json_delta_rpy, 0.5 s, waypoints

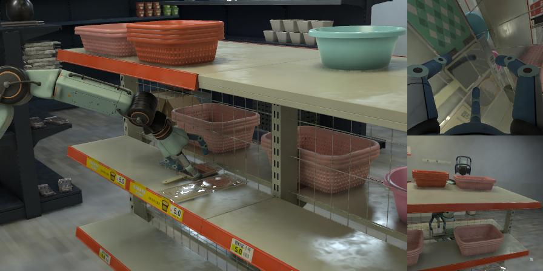R 295 -621 38, 46 -45 -77, -34 -89 32, 90, tips 0 -55 147, 43 25 147, -45 29 146. Camera -1201 -925 534, 95 17 -26, 17 -98 -4

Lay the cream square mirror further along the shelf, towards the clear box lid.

{"arm": {"position": {"x": -0.9, "y": 0.0, "z": -0.5}, "rotation": {"roll": -0.1, "pitch": 0.5, "yaw": -0.2}, "grip": 0.52, "thumb": {"thumb_x": 0.0, "thumb_y": 5.1, "thumb_z": 0.8}, "index": {"index_x": -9.9, "index_y": -6.2, "index_z": -1.0}, "middle": {"middle_x": 9.0, "middle_y": -7.4, "middle_z": -0.9}}}
